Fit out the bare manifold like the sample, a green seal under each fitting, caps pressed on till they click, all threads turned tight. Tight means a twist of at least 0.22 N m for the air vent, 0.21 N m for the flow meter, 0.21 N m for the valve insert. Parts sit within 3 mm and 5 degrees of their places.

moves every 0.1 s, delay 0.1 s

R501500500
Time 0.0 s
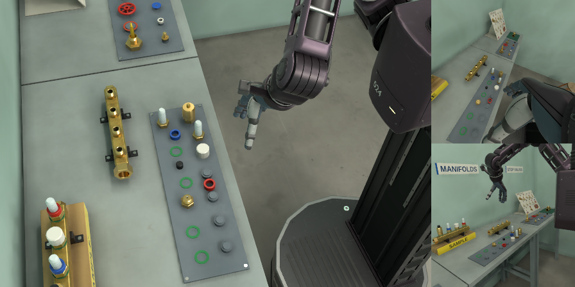C553 R514689398469590470487527595081t513490603i518589604m503590605r489590602l476588586e552614445

Rm500499500
Ri498500500m500484499r500491501l500498501
Ri496500500m500463488r500464495l502480506
Ri496500500m501453468r502447473l505455497
Ri497500500m502465463r502458456l506449473
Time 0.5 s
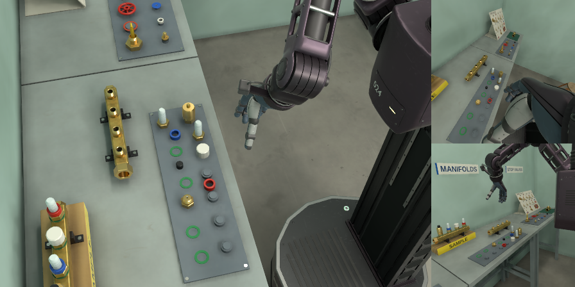C553 R514689399469590470487527595073t513490603i515589604m503561599r489564601l478575591e552614445

Rm501485474r502481463l503469461
Rl501490471
Rm500499495l500500487
Rm500500496r500501496l501500495
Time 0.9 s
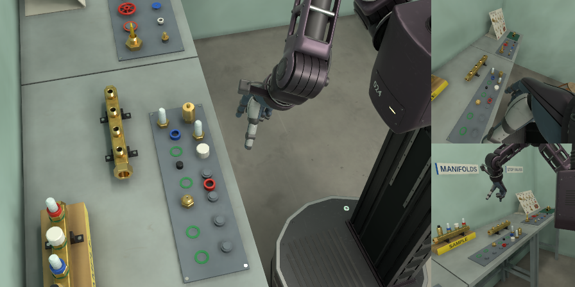C553 R514689399469590470487527595060t513489603i513589604m505536566r491533559l482532554e552614445

B502496504
Rr500500498 B507487514
B513475528
B519464540
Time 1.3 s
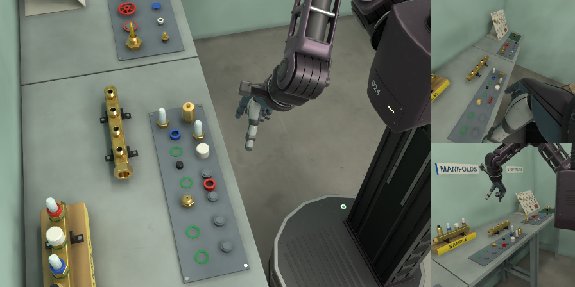C553 R514689397470590469484527595061t513489603i513589604m505536563r492534556l482532550e550614445

B525455550
B529450556
B531446560
B529448558
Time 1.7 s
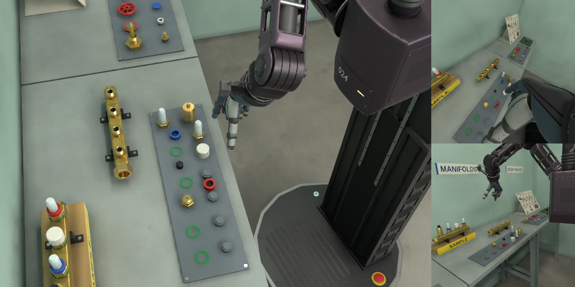C553 R501689398476590464467527590061t513489603i513589604m505536563r492533556l482532550e528614450

B527452554
B524458548
B518468537
B511479524
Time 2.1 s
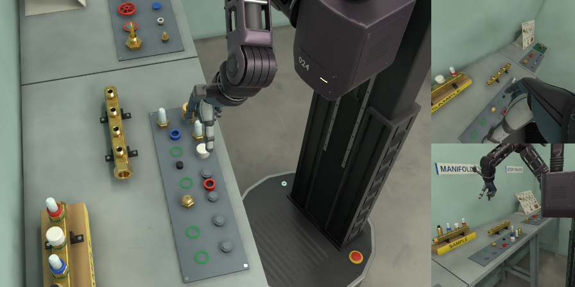C553 R492689395481590461456527585061t513489603i513589604m505536563r492533556l482532550e515614451

B505491510
hold
hold
hold
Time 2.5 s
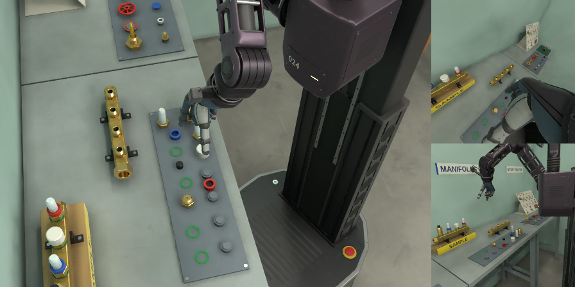C553 R492689394482590461453527584061t513489603i513589604m505536563r492533556l482532550e510614451

R498500501
hold
hold
hold
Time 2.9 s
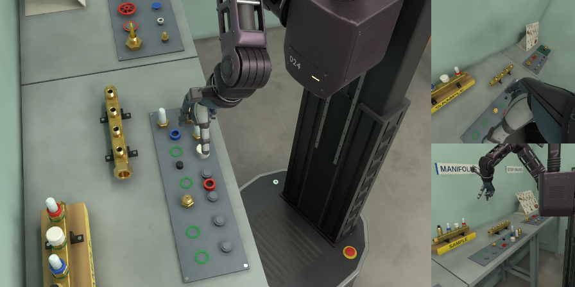C553 R491689394482590461453527584061t513489603i513589604m505536563r492533556l482532550e510614451

hold
R501497500e500497500
R501491500e500491500
R501483500e500483500
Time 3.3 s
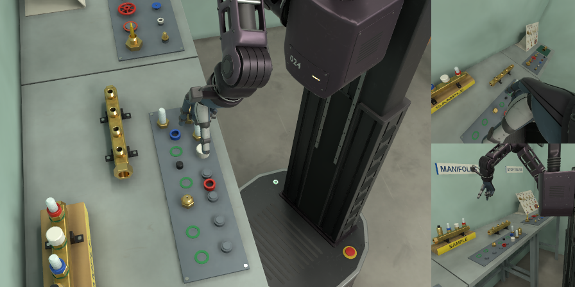C553 R491687394482590461453527584061t513489603i513589604m505536563r492533556l482532550e510612451

R501477500e500478500
R501472500e500476502
R501473500e500477502
R501477500e500478500
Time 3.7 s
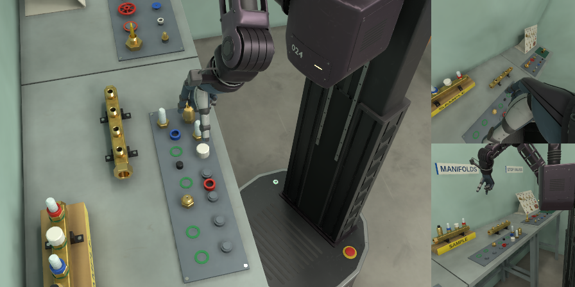C553 R491676394482590461453527584061t513489603i513589604m505536563r492533556l482532550e510603452

R501478500e500478500
R501478500e500478500
R501478500e500478500
R501479500e500479499
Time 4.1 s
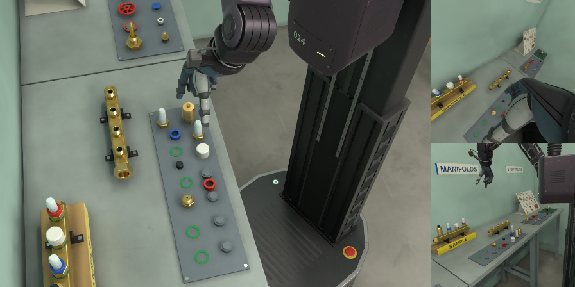C553 R491668394482590461453527584061t513489603i513589604m505536563r492533556l482532550e510596452

R501479500e500479499
R501479500e500479500
R501479500e500479500
R501482500e500480499
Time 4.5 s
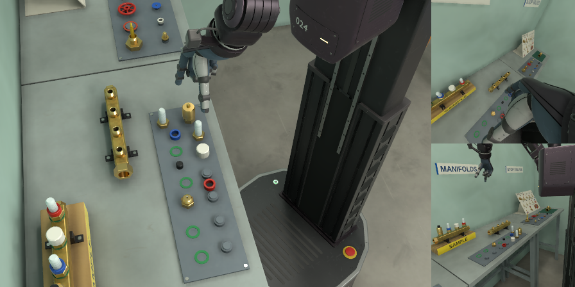C553 R491658394482590461453527584061t513489603i513589604m505536563r492533556l482532550e510585452

R501487500e500482497
R501494499
hold
hold
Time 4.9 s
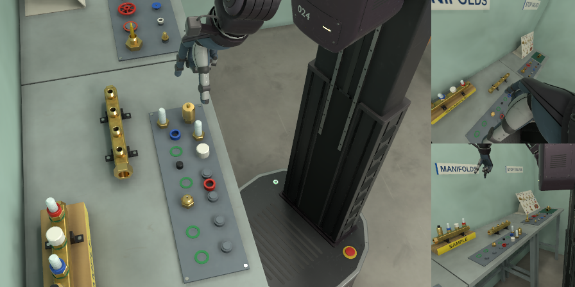C553 R491655394482590461453527584061t513489603i513589604m505536563r492533556l482532550e510580451

hold
hold
hold
R500501500499501499500
R499507498497502496500
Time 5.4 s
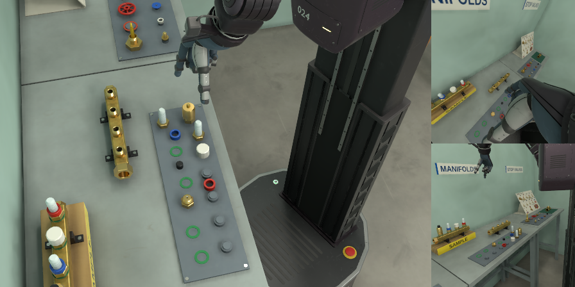C553 R491655394483590460454528584061t513489603i513589604m505536563r492533556l482532550e509580451

R498516496493505492500
R496524494489508488500e471511503
R495533493485512483500e460518506
R496540493483517478500e453525509
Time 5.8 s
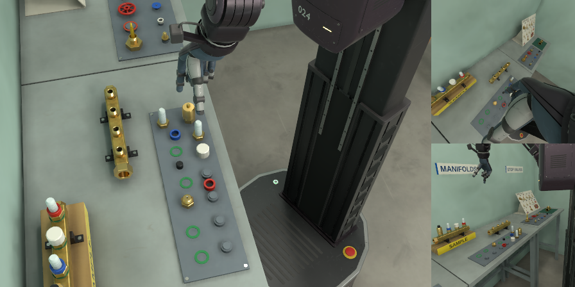C553 R490665391493586449470547583061t513489603i513589604m505536563r492533556l482532550e498585452

R497546494482522474500e448534512
R498550496481528470500e445542517
R498553499481534467500e445550522
R498556504483541464500e446560529
